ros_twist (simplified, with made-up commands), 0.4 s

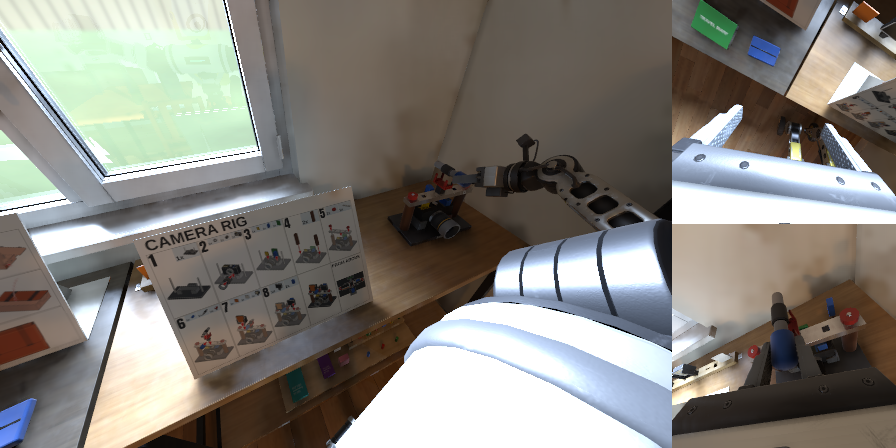R 300 -684 216, 85 -16 -49, -32 -91 -27, 31. L 391 281 337, 15 0 -99, 0 -100 0, 110. Base. Head -40 41. Camera 104 -54 538, 58 -48 -66, -64 -76 0

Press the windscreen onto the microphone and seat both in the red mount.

right_twist: {linear: {x: -0.001, y: 0.001, z: -0.016}, angular: {x: -0.04, y: -0.02, z: 0.00}}
right_gripper: {position: 0.023}
left_twist: {linear: {x: 0.000, y: 0.000, z: 0.000}, angular: {x: 0.00, y: 0.00, z: 0.00}}
left_gripper: {position: 0.110}
cmd_vel: {linear: {x: 0.000, y: 0.000}, angular: {z: 0.000}}
head: {pan: 0.00, tilt: 0.00}
